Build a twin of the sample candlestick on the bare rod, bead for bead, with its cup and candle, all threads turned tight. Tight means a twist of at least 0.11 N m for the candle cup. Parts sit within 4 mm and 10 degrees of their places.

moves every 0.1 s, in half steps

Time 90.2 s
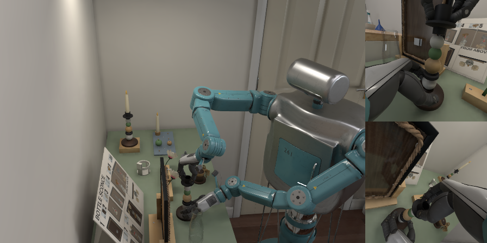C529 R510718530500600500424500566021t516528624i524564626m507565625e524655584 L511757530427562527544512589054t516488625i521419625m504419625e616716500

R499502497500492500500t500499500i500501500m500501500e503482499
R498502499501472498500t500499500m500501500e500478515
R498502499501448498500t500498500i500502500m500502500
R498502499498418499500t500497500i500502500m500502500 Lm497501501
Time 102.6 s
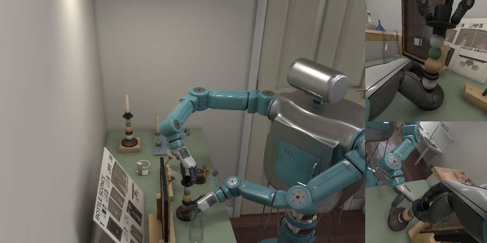C529 R510718530500600500557500418028t515525624i524568625m506569625e522667613 L511758530427562527543513589054t516488624i521419625m505419625e616716500

R498502499500516500500t500504500i500496500m500495500
R498502499500534500500t500502500i500500499m500499500
R498502499500556500500t500505499i500498500m500499499
R498500499500570500500t501508497i500497499m500498498
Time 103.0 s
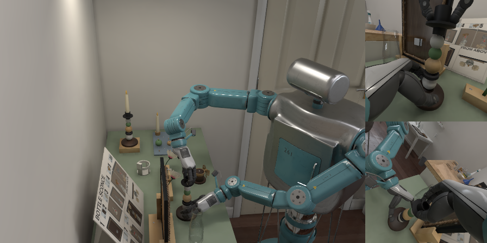C529 R510718530500600500534500406024t515527625i524566625m506566625e523666618 L511758530427562527543513589054t516488624i521419625m505419625e616716501

R499500497500578500500t501508498
R497500497498580499500t502508498i499496499m500497499 Lm497502500
R497500497498580499500t502509498i499496499m500496499
R496500498499582497500
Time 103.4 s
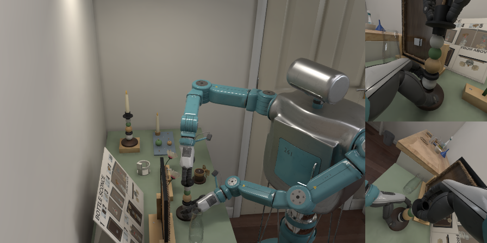C529 R510718530499600500477500403022t515528624i524565625m506565624e525663625 L511758530427562527543513589054t516488624i521419625m504418625e616716500

R496500498501584498500 Lt492499500
R498500499500592500500
R498500499500600500500
R498502499500606500500i499496499e484492424
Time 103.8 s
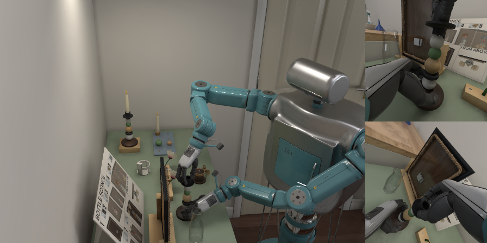C529 R510718530500600500422500438022t515528624i524565625m506565624e523663619 L511757530427562527544513589054t516487624i521419625m504418625e616716500

R499502497502612501500
R499502497502614501500
R499502497503614499500e498496389
R498502499503614499500e508464391
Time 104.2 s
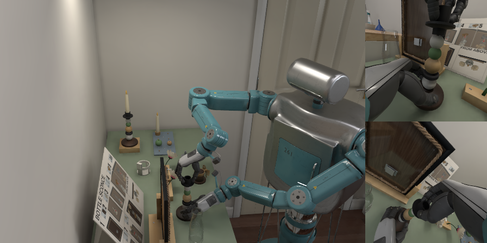C529 R510718530500600499401501516022t515528624i523565625m506565624e521662598 L511757530427562527544513589054t516487625i521419625m504418625e616716500

R498502499503612499500e519440395
R498500499502578501500e518454430 Lt492500499
R498500499502534501500
hold
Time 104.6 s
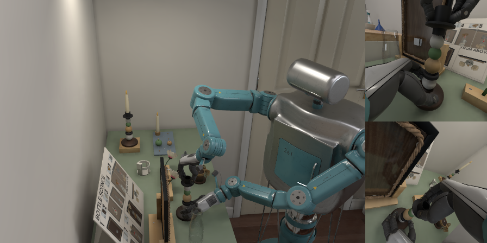C529 R510718530499600499424500565022t515528624i523565625m506565624e524654583 L511757530427562527544513589054t516488624i521419625m504418625e615716500

hold
R498502499501498498500t501505499i500497500m500498500e502490501 Lt492500500m498503501
R498502499501492498500t500501500i500499500m500499500e503480503
R498500499501472498500t500499500i500501500m500501500e501478513
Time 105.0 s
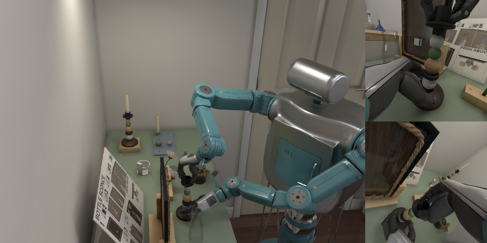C529 R510718530500600500423500564023t515528624i524566625m506566625e524652583 L511757530427562527544513589054t516488624i521419625m504419625e616716500

R498502499500448500500t500498500i500502500m500502500
R498502499500424500500t500498500i500502500m500502500
R497502501500408500500t500497500i500503500m500503500
R497502501501400498500t500497500i500503500m500504500
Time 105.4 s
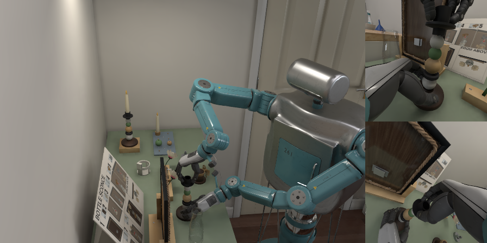C529 R510718530500600500401500516027t515526624i524568625m506568625e523650595 L511757530427562527544513589054t516488625i521419625m504419626e616716500

R497502501501398498500t500497500m500503500
R496500500500398500500t500497500i500502500m500502500e505506599 Lt492500499
R496500500498400499500m500501500
R496502500499404497500
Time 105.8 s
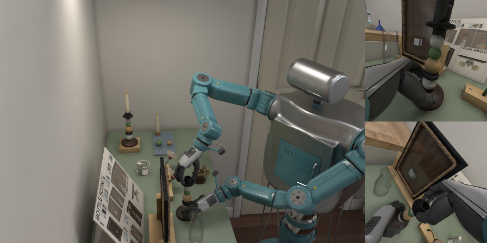C529 R510718530500600500412500452033t515523624i524571625m506571625e523652615 L511757530427562527544513589054t516488625i521419625m504419626e615716500

R494502500501410498500i500501500
R496502498500416500500e506500533
R496502498498422499500
R496500498498428499500 Lm498502500
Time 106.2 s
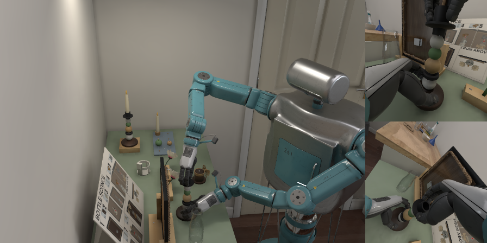C529 R510718530500600500467500406035t515522624i524572625m506572625e525653623 L511757530427562527543513589054t516488624i521419625m504419626e615716500

R496500498500428500500e494536498
R498502499500424500500e490552487
R499504502500420500500
R497504501500410500500
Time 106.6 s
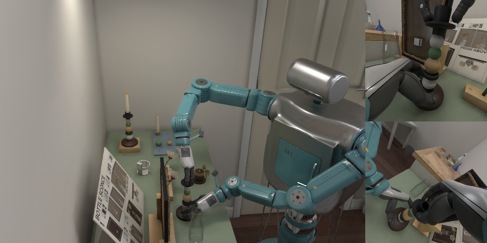C529 R510718530500600500521500402035t515522624i524572625m506572625e524661620 L511757530427562527544513589054t516488624i521419625m504418625e616716500

R497504501500414500500
R498504499498448499500
R498502499500482500500
hold
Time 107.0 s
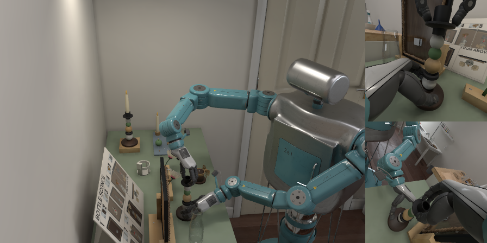C529 R510718530500600499558499419035t515522624i524572625m506572625e522665612 L511757530427562527544513589054t516488624i521419625m504419625e615716500

R496502498500500500500
hold
R498502499
Rt500503500i500496500m500497500
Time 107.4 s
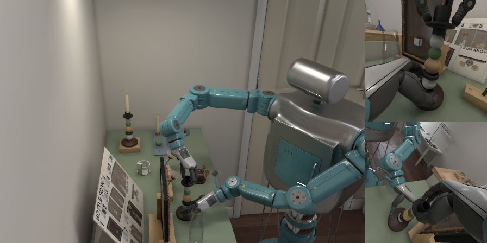C529 R510718530500600499558499419035t515522624i524572625m506572625e522665612 L511757530427562527544513589054t516488624i521419625m504418625e615716500

R498502499500502500500t500504500i500495500m500496500
R498502499500506500500i500495500m500496500 Lm497503500
R498502499500512500500t500504500i500495500m500496500
R498500499500524500500i500496500m500496500
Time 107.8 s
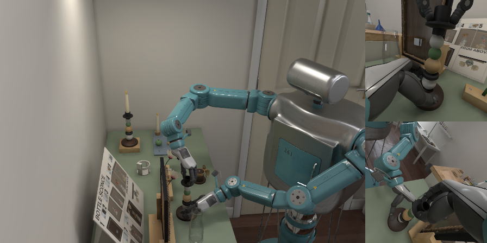C529 R510718530500600500553500415025t515526624i524566625m506567625e522664613 L511757530427562527544513589054t516488624i521419625m504418625e615716500

R498500499500546500500t500499500i500499500m500499500
R498500499500566500500t501502499i500499499e510480543 Lm498503501
R498500499500574500500t501507499i500498499m500498499
R496500498501576498500t501510498i499496499m500496499e510468528
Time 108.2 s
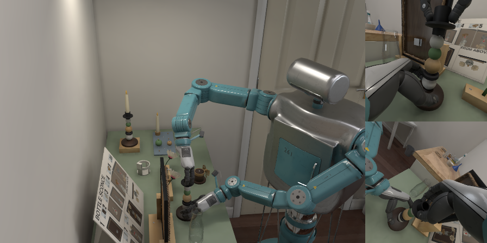C529 R510718530499600500507500400023t515527624i524565625m506566625e524661621 L511757530427562527544513589054t516488624i521419625m504419625e616716500

R496502498499576497500t501508498m500496498
R496502498498576499500t501509498i499494499m500495498e504490510
R496502498500576500500
R494500498500580500500 Lm498503500
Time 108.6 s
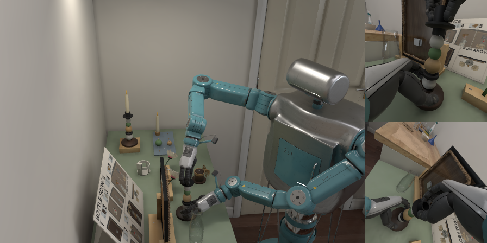C529 R510718530500600500453500412022t515528624i524564625m506566625e525657624 L511757530427562527544513589054t516488624i521419625m504419625e615717500

R496502498500588500500
R497502501500596500500 Lt492499500
R498502499500604500500
R498504499500612500500
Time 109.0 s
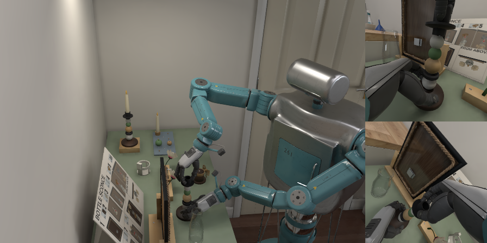C529 R510718530500600500406500466022t515528624i524564625m506566625e522657613 L511757530427562527544513589054t516488625i521419625m504418625e615716500

R498504499500614500500e492496397
R498504499500614500500
R498504499501614498500e509494393
R498504499501610498500e519468402
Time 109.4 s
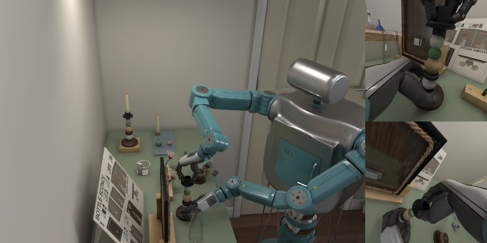C529 R510718530500600499412501547022t514528624i524564625m506566625e522656591 L511757530427562527544512589054t516488625i521419625m504419625e616716500

R498502499502572501500e518464436 Lt492500499
R498502499502528501500
hold
hold
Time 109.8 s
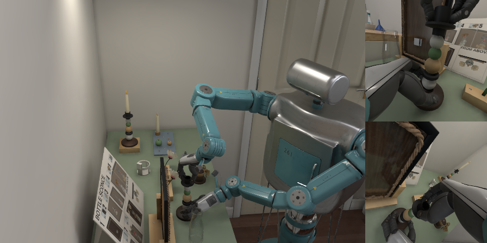C529 R510718530499600500424499566022t514528624i524564625m506566625e524652583 L511757530427562527544513589054t516488624i521419625m504419625e615717500

R498504499501498498500t501507499i499496499m500496499
R498502499501492498500t500503500i500498500m500498500
R500502500498472499500t500499500i500501500m500501500
R500504500498448499500t500499500i500501500
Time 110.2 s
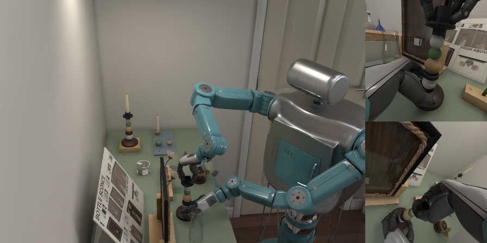C529 R510718530500600499416500554024t515527624i524566626m506567625e524652585 L511757530427562527544513589054t516488624i521419625m504419625e615717500

R498504499500424500500t500498500i500502500m500502500e493484560
R498502499500406500500t500497500i500502500m500502500
R497500501501398498500t500495500i500505500m500505500
R497502501501396498500t500496500i500505500e499504597
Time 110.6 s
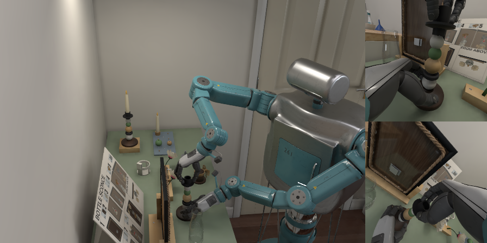C529 R511718530500600500401500487032t514523624i524570626m506570625e523650600 L511757530427562527544513589054t516488624i521419625m504419625e615716500

R496500500500396500500
R496500500500396500500
R496500500498402499500t501499500e510510575
R494502500499410497500
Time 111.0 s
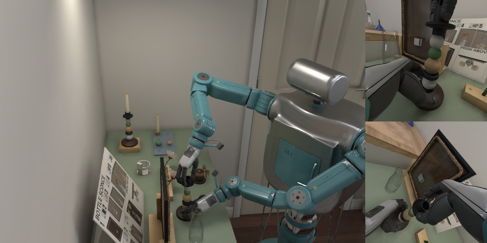C529 R511718530500600500437500423035t515522624i524572626m506572625e524652619 L511757530427562527544513589054t516488624i521419625m504419625e615717500

R494500498501418498500
R496502498500424500500
R498500499498426499500 Lm499503500
R498502499498424499500e494536498
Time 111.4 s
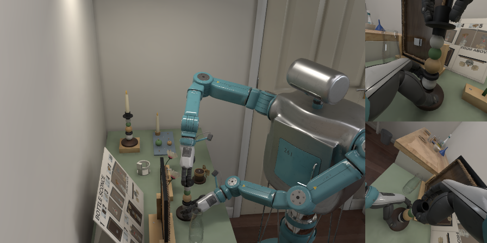C529 R510718530500600500488500401036t515521624i524572626m506572625e525654623 L511757530427562527544513589054t516488624i521419625m504419625e615716500

R498502499500422500500e490556487
R497504501500418500500
R497504501500406500500
R496504498498408499500
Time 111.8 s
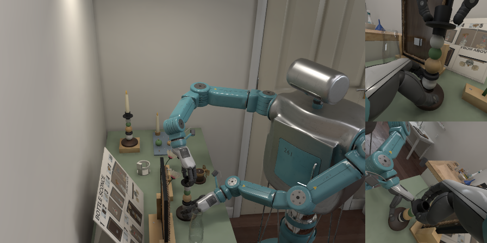C529 R510718530500600500550500414036t515521624i524572626m506572625e522664616 L511758530427562527544512589054t516488624i521419625m505419625e616716500

R498504499498442499500 Lm498503501
R498502499
Lt492499500
hold
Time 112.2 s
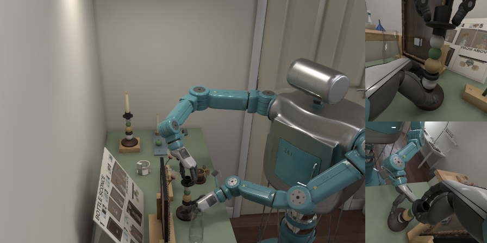C529 R510718530500600499564499423036t515521624i524572626m506572625e521666610 L511757530427562527543512589054t516488625i521419625m504419626e616716500

hold
Ri500498499
Rt500505500i500494499m500495500 Lm497503500
R497502501500504500500i500494500
R497502501500510500500
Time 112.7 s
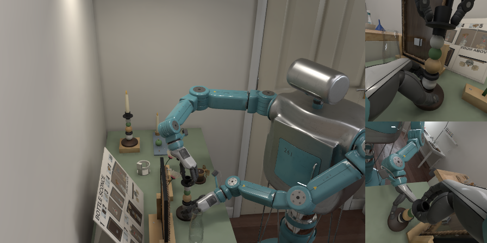C529 R510718530500600500563500423030t515523624i524568625m506570625e522665611 L511757530427562527544512589054t516488625i521419625m504419626e616716500

R498502499500520500500t500504500i500496500m500495500
R499502497500542500500 Lt492500499
R499500497500564500500t500499500i499499500m500501500
R498500499500574500500t501504499i499498499m500500499e511472546
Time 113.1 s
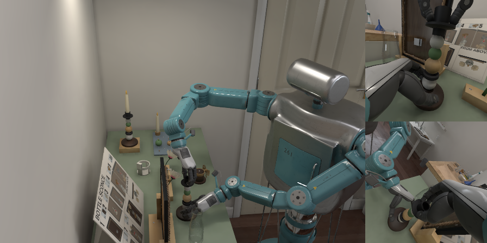C529 R510718530499600500537500407024t515526624i524565625m507566625e523664618 L511757530427562527544513589054t516488625i521419625m504419625e616716500

R496500498500576500500t501508498i499497499m500497498 Lm498503500
R496500498499578497500t501510498i499495499
R496500498499578497500
R496500498500578500500i499494499m500496499
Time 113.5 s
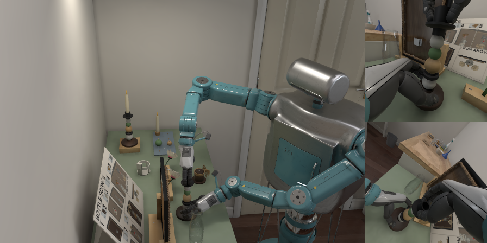C529 R510718530500600500481500402022t515528624i524564625m507565624e525659624 L511757530427562527544513589054t516488624i521419625m504419625e616716500

R496502498500580500500t501509498e498502495
R496502498500588500500
R496502500500594500500
R498502499500602500500
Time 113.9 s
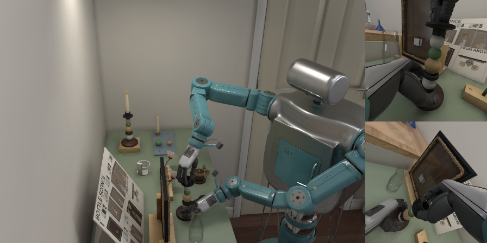C529 R510718530500600501426500432022t515528624i524564626m507565624e523659619 L511757530427562527544513589054t516488624i521419625m504419625e615717500

R498502499500612500500e485490410
R498502499500618500500
R498502499500618500500e496500393
R498504499500616500500e506492390
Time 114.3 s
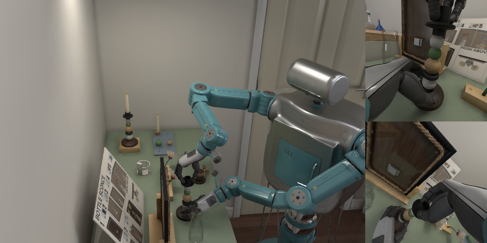C529 R510718530500600499401500510022t515528624i524564626m507565625e521658599 L511757530427562527544512589054t516488624i521419625m504419625e615716500

R498504499503616499500e518462393
R498504499503588499500e521458418
R498502499500542500500 Lt492499499
hold
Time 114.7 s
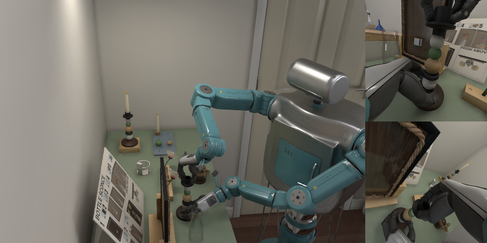C529 R510718530500600500424500565022t515528624i524564626m507565625e524652583 L511757530427562527544512589054t516488624i521419625m504419625e615716500

hold
hold
R498502499500498500500t500504499i500497499m500498499
R498502499500492500500t500499500i500501500m500501500
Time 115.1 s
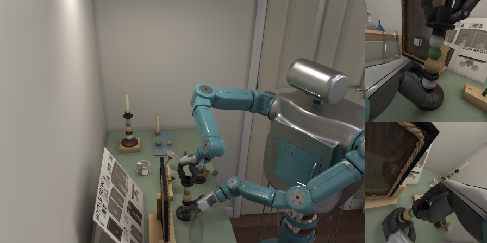C529 R510718530500600500424500565022t515528624i524564626m507565625e524652583 L511757530427562527544513589054t516488624i521419625m504419625e615716500

R498502499500472500500
R498502499500448500500t500498500i500502500m500502500e495488533 Lt492499500
R498502499500420500500t500498500i500502500m500502500
R498502499501400498500t500496500i500503500m500503500
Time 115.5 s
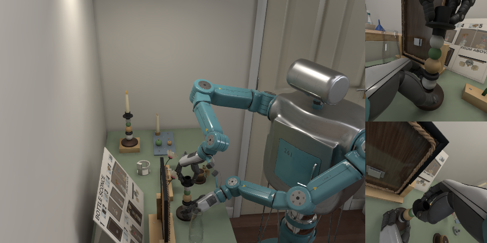C529 R510718530500600500403500524027t515525624i524567626m507568625e523650590 L511757530427562527544513589054t516488624i521419625m504418625e615717500

R497500501501392498500t500496500i500506500m500505500e495494602
R497500501498390499500m500504500
R497502501498390499500e506508602
R496502500500392500500
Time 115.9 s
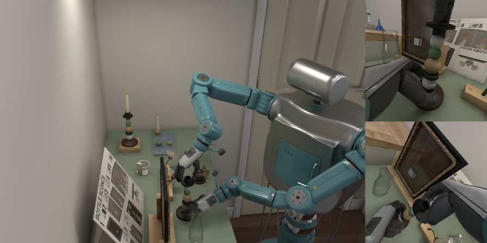C529 R511718530500600500416500445035t515522624i524573626m507572625e523651612 L511757530427562527544512589054t516488625i521419625m504418625e616716500

R494500498500402500500
R494500498499414497500m500500501
R494500500499422497500
R496502500500426500500
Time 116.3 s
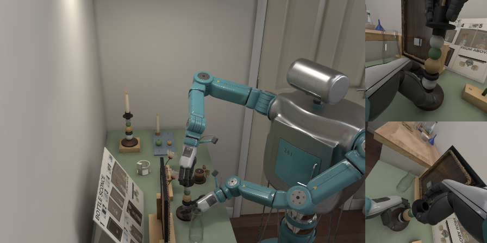C529 R510718530501600500465500406036t515522624i524573626m507572626e525653622 L511757530427562527544512589054t516488625i521419625m504419625e616716500

R498502499500428500500
R499502497500426500500e493538495
R498502499500420500500e489556480
R499504502500414500500e488562467
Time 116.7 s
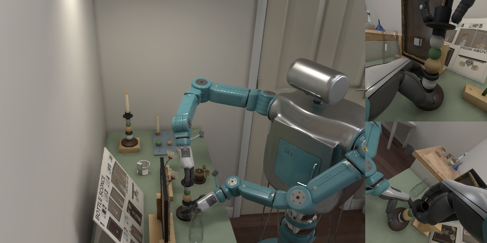C529 R510718530500600501521501402036t515522624i524573626m507572626e524660621 L511757530427562527544512589054t516488625i521419625m504419625e616716500

R497504501498404499500
R496506500500396500500
R496502498498418499500
R498502499500462500500
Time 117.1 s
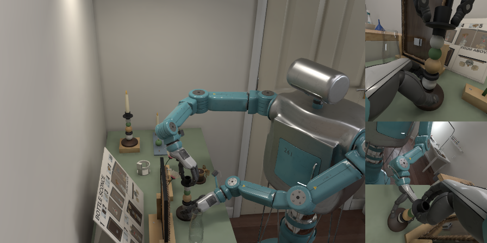C529 R510718530501600499574499433036t515522624i524573626m507572626e521668607 L511757530427562527544512589054t516488625i521419625m504419625e616716500

hold
hold
R496502498500500500500
hold
Rt500503501i500495500m500496500
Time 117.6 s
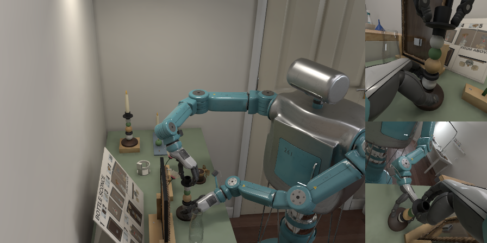C529 R510718530500600500575500434036t515522624i524573626m507572626e521668606 L511757530427562527544512589054t516488625i521419625m504419625e616716500

R498502499500502500500t500504501i500494500m500494500 Lt492499499
R498500499500506500500t500505500i500494500m500494500
R498500499500512500500t500506500i500494500m500494500 Lm499503501
R498502499500520500500t500504499i500497499m500498499
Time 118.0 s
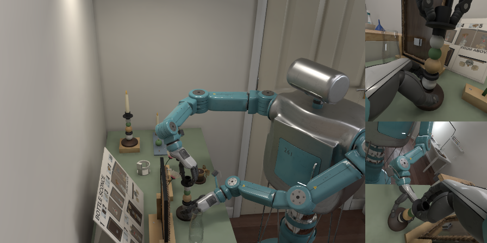C529 R510718530500600500572500430025t515526625i524566626m507566626e521668607 L511757530427562527544513589054t516488624i521419625m504419625e616716500

R498502499500542500500t501507498i499496499m500497498e504490538
R498502499500566500500t501511497i499496499m499496498 Lt492499499
R498500499500582500500i499496499
R499500497500588500500t501511498i499495499m500495499 Lm498503500
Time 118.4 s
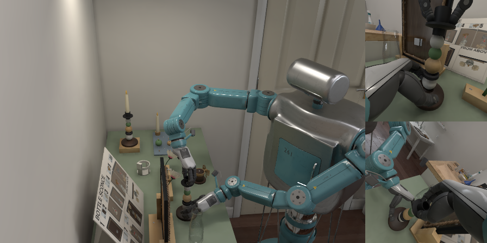C529 R510718530499600500535501406022t515528624i524565626m506565625e523666618 L511758530427562527543513589054t516488624i521419625m505419625e616716500

R497500497498588499500i499494498
R496500498499586497500e509476530
R496500498501584498500
R496502498501586498500 Lt492499500m497503500
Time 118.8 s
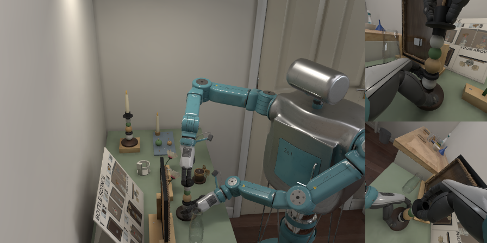C529 R510718530500600501473501404022t515528625i524565625m507565625e525661624 L511758530427562527543512589054t516488624i521419625m505418625e615717500

R496500498498588499500
R496500498499596502500
R498502499500602500500
R498502499500606500500
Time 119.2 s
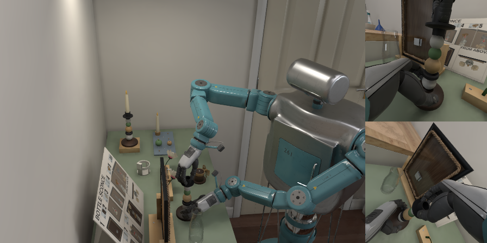C529 R510718530500600500417500444022t515528625i524565625m507565626e523661617 L511757530427562527544512589054t516488624i521419625m504418625e616717500

R498502499500608500500
R498502499500608500500e493498400
R499502497500608500500
R499502497503606499500e509482400
